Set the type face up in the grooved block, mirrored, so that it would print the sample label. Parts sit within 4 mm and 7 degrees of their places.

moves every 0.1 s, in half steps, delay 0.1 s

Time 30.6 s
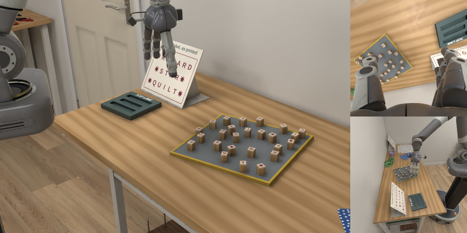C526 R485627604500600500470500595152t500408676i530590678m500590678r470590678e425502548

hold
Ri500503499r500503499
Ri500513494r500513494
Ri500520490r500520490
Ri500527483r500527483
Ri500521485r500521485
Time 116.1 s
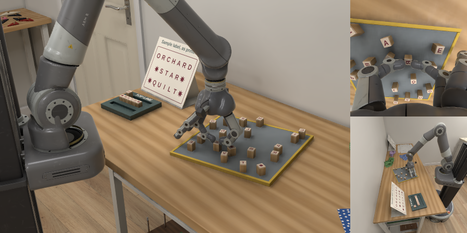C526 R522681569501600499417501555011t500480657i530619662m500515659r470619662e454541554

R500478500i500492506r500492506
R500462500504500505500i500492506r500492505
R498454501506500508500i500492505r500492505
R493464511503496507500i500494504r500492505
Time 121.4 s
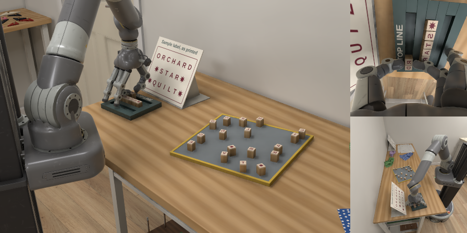C526 R449681672496600496430495429019t500477658i530605671m500520660r470609669e440555594

R500480500i500514491r500511492
R502468499i500511492r500511491
R500460500i500508494r500508493
R504464492500504500500i500506495r500504496
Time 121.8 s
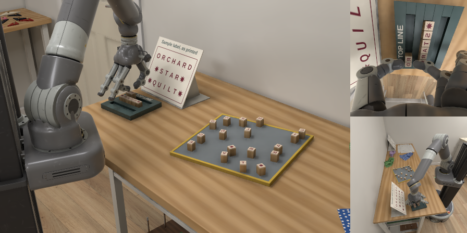C526 R450674672496600496430495429020t500477658i530621660m500520660r470620661e440552592

R511478481500512500500r500505496
R527486460500524500500
R544490434500540500500i500502498
R557490414500554500500
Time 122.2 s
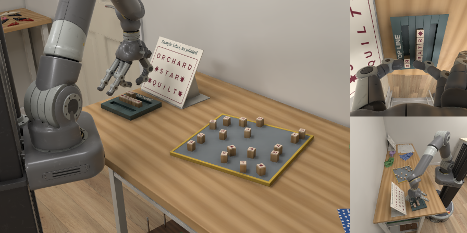C526 R455671663496600498417495444020t500477658i530622659m500520660r470624657e439547584

R563490403500562500500
R567492398498564501500
R567496398498564501500e489474448
R567500398499564498500
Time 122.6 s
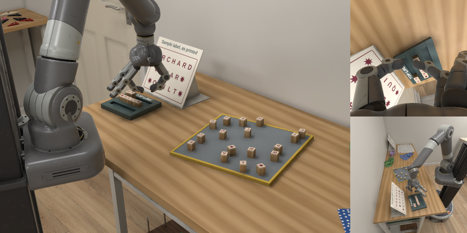C526 R470669641495600500401495490020t500477658i530622659m500520660r470625657e437540570

R565500399499564498500
R568498397498564501500
R568498397498564501500
R567500398497564500500
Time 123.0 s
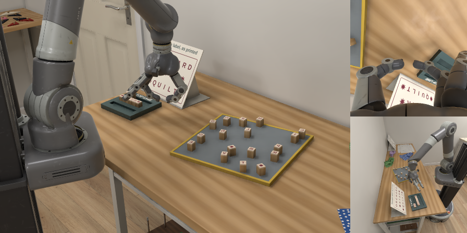C526 R484669618495600503408494539020t500477658i530622659m500520660r470625657e436537560

R565500399499564498500
R567500401499564498500
R567500398497564500500
R568500399498564501500
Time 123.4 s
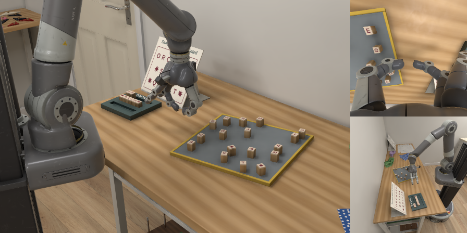C526 R499669595497600504439495579020t500477658i530622659m500520660r470625657e437535554

R567500398500564500500
R567500398499564498500
R565500399497564500500
R565502402497562500500e527508502
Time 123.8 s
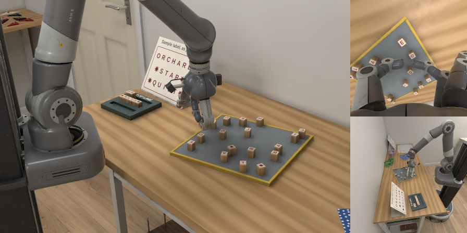C526 R512669575499600505478495598020t500477658i530622659m500520660r470625657e440536551

R560506406499558498500e531512506
R550510422499550498500
R538512442499538498500
R525510464499522498500
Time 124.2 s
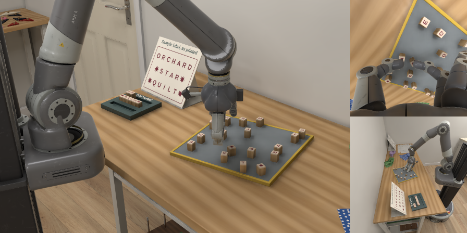C526 R525671554501600505523495597020t500477658i530622659m500520660r470625657e449539551

R512510483499510498500
R505508493499504498500
R502504499
hold
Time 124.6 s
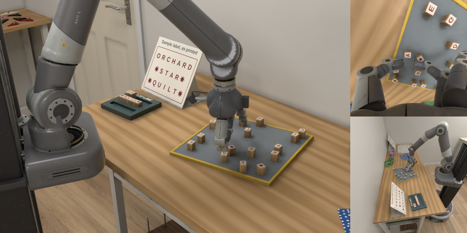C526 R527673552501600504529495596020t500477658i530622659m500520660r470625657e451540552

hold
R497520502
R494538502
R496536501
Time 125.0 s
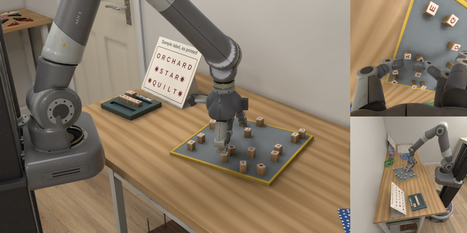C526 R527676552502600504528495596020t500477658i530622659m500520660r470625657e451540552

R497524500
R499512498500500500500
R500506500t500504500m500496500
R500504500t500505500m500495500
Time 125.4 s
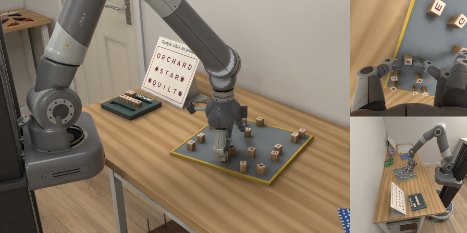C526 R526680552501600504528496596019t500477658i530622659m500520660r470625657e455542553

Rt500505500
Rt500504500m500495500
Rt500499499m500499499
Rt500501498i500501499m500496497r500497502
Rt500503497i500497503m500493496r500493506
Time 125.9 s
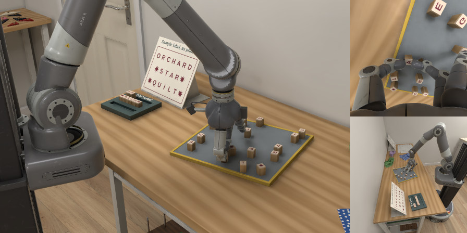C526 R526681552501600504528495596012t500481658i530622659m500516660r470625657e455542553

Ri500492506r500493506
R500498500t500505498i500491507m500493497r500492506
R500490500i500492506r500492506
R500478500i500492505r500492506
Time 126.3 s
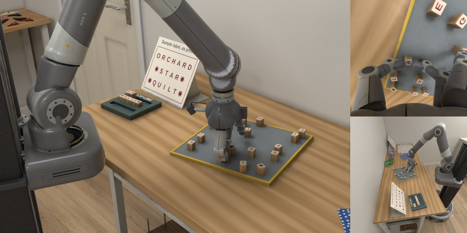C526 R526680552501600504528496596012t500480658i530614666m500516659r470616664e455542553

R500462500i500493505r500492505
R498452501500498500500i500494504r500492505
R492464512500492500500i500495503r500492505
R483480529501482502500i500499500r500492505
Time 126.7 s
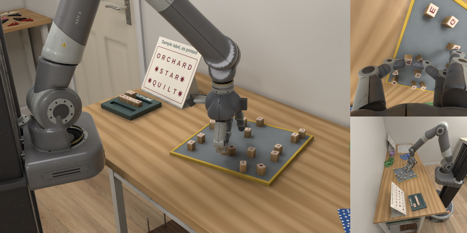C526 R526672553502600504527495596012t500481658i530606672m500516660r470606671e448539551

R465490556501464502500i500499500r500493504
R451490580503446500500i500497501r500496502
R438490596503436500500i500495502
R434492604503430500500i500495503r500499500
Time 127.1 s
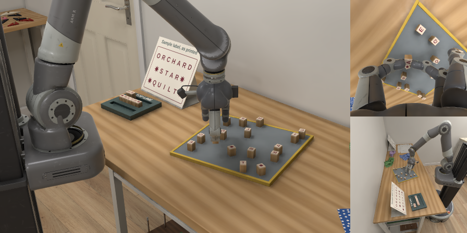C526 R517669567500600506494494600012t500481658i530602673m500516660r470599675e442536550

R434496606503428500500i500495502r500498500
R433498605502428503500
R434500606502430503500t500505497r500497501
R434500606504430505500i500498501
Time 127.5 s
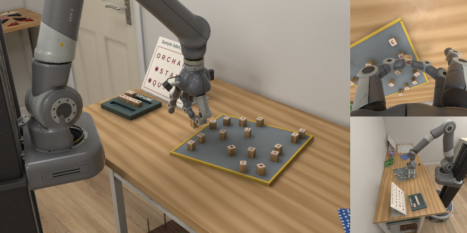C526 R502668591496600506442493581012t500481658i530596676m500516660r470596675e438536553

R434500606504428505500
R434500606502428503500e500508538
R433500608502430503500
R431500609504430505500
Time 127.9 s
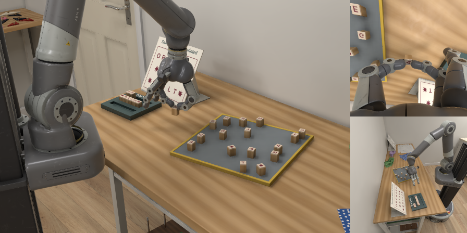C526 R489668611491600504411490545012t500481658i530595676m500516660r470595676e438537558

R434500606502430503500
R434500606501430504500
R433500608501428504500
R434502606501430504500
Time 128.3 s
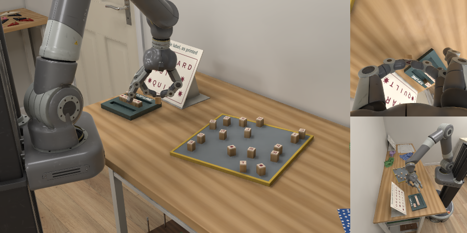C526 R472668639487599497402487484012t500481658i530594677m500516660r470595676e442543573

R435504601500434503500e507536569
R441508593500438503500e502538567
R453510573500452503500
R469510551501468502500
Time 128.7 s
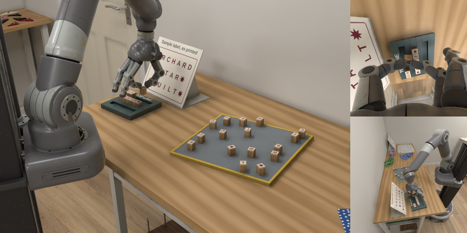C526 R460669658488599490420484443012t500481658i530594677m500516660r470595676e443549585

R481510528503482500500
R492510512502492499500
R498508501
R502502499501500502500
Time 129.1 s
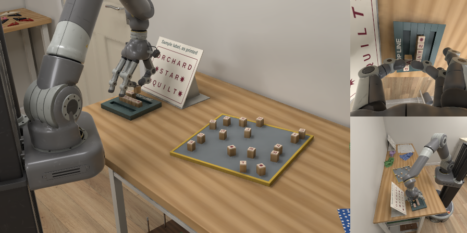C526 R455672666489599488431484430012t500481658i530594677m500516660r470595676e443554591

hold
hold
R492516509497500502500
R487530518494500505500e525532528
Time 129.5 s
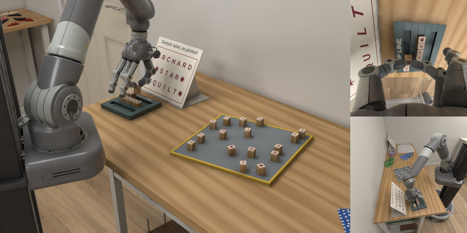C526 R455672666488599489431484430012t500481658i530594677m500516660r470595676e444555592

R490530516495500504500
R497520505
R498510501
R501506502
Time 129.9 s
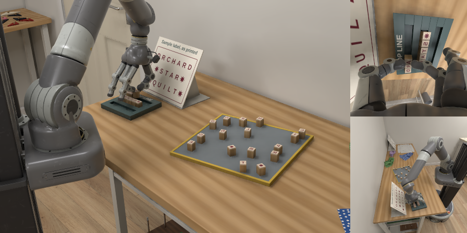C526 R453678669486598486431480430012t500481658i530594677m500516660r470595676e447559595

R504504502
R503502500503500498500
R499504498509500493500
R495506497513500487500
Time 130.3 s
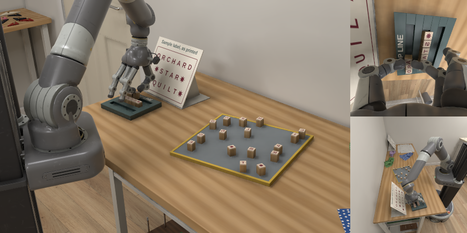C526 R454679669487598487431481430011t500481658i530594677m500516659r470595676e448559596

R495508497510500490500
R496510498506500495500
R499506498
hold
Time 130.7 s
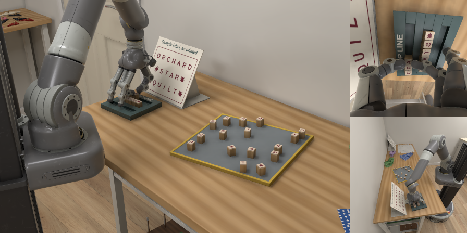C526 R453680669494600494430491429011t500481657i530594677m500516660r470595676e445555593

hold
R500502500t500502499m500496498
Rt500500501m500499500
Rt500498500m500501500
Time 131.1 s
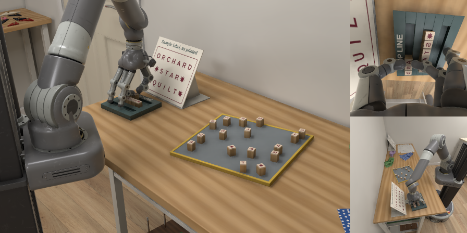C526 R453680669494600494430492429011t500481657i530594677m500516660r470595676e444555592

Rt500497500m500503500
Rt500496500m500504500
hold
Ri500514493r500514493
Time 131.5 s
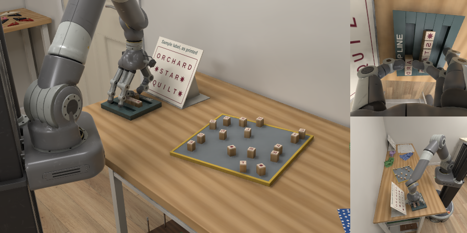C526 R453681669494600494430491429017t500478657i530594677m500519660r470595676e445555593

Ri500517491r500517491
R500492500i500517490r500517490
R500480500i500515490r500516489
R500468500i500513490r500513490
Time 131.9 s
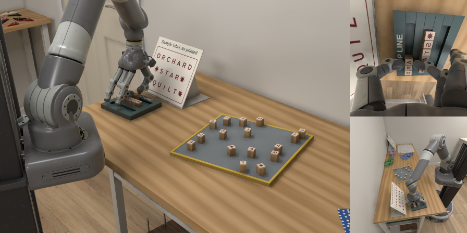C526 R453680669494600494430491429019t500477657i530612667m500520660r470612667e444554592

R502460499i500510492r500509492
R503466495500506500500r500505496
R506480488500516500500i500503497
R511490476499532498500r500501499
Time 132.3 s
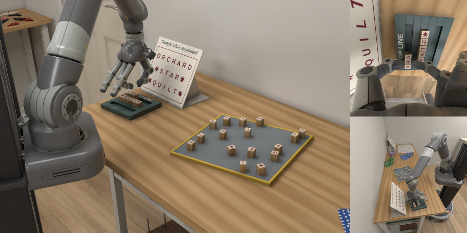C526 R453672668494600495427492432019t500477657i530624658m500520660r470625657e443551588

R522494460500554500500i500501499
R527492448500572500500i500504496r500501499
R531492439500580500500i500504496r500503497
R532494438500584500500
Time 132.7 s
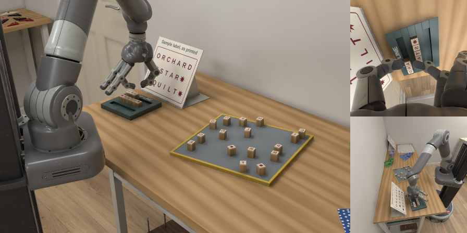C526 R458671658492600498405492471019t500477657i530622659m500520660r470622660e440545580

R532494438500586500500r500504496
R534492440500586500500i500503497
R534494440498586501500i500503497e475480466
R536496443498586501500
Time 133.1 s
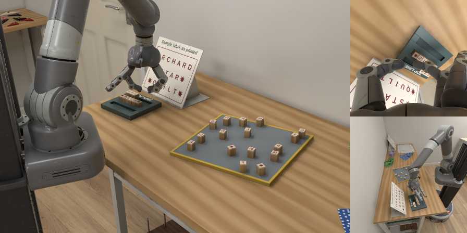C526 R466669645493600504407492537019t500477657i530621660m500520660r470621660e436540571

R536498446499584498500
R539500446499584498500i500503497
R537500450497584500500
R538500452497586500500
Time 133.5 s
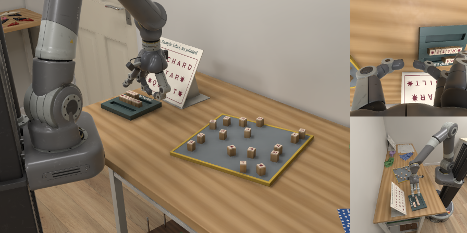C526 R474669633496600507450492586019t500477657i530620661m500520660r470621660e433537564

R541500455500586500500i500503497
R543498455500584500500
R545500457497586500500i500503497
R545500464497586500500i500503497
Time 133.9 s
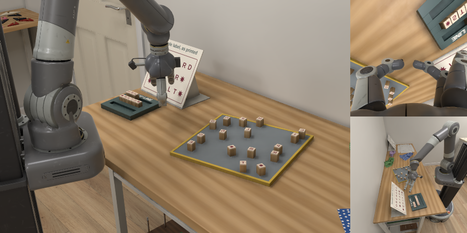C526 R483669622501600507514493599019t500477657i530619662m500520660r470621660e432536561

R548500467500586500500i500506495
R549500468500584500500
R550500470499584498500i500505496
R551500474497586500500i500503497e504508525
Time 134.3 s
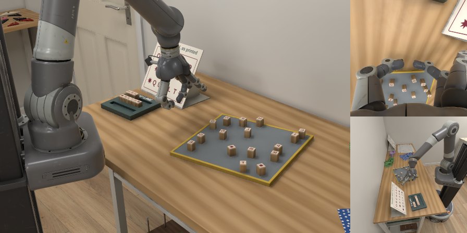C526 R494669615504600505573493568019t500477657i530623659m500520660r470621660e433537563

R554500478498586501500
R556500481500584500500
R558500479499584498500
R559500484500586500500
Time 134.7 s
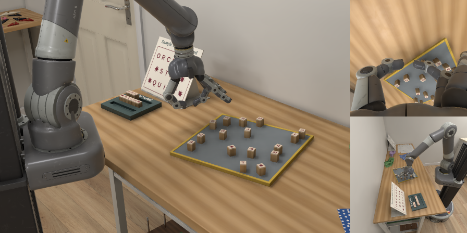C526 R505669610506600501598494517019t500477657i530624657m500520660r470622660e435539568

R560500488500586500500
R562500488500586500500
R565500492500584500500
R566500493499584498500e525536554
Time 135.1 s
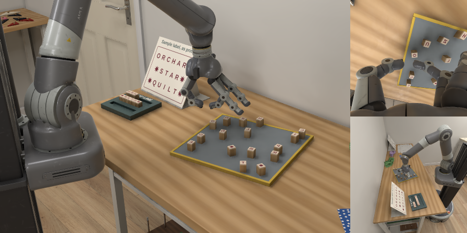C526 R520669606504600497583495444019t500477657i530625657m500520660r470622660e442546579

R567500495499584498500e527540556
R566502496502584499500e533544551
R567504498502586499500
R568504499502586499500
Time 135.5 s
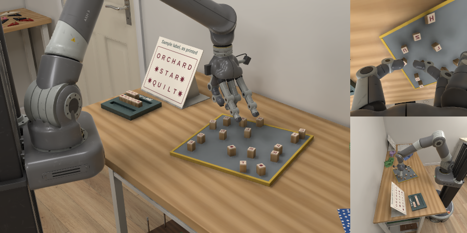C526 R533669605501600495539495408019t500477657i530625657m500520660r470622660e447553589

R570506501502584499500
R568508499502582499500
R565508502502578499500
R555506502502566499500
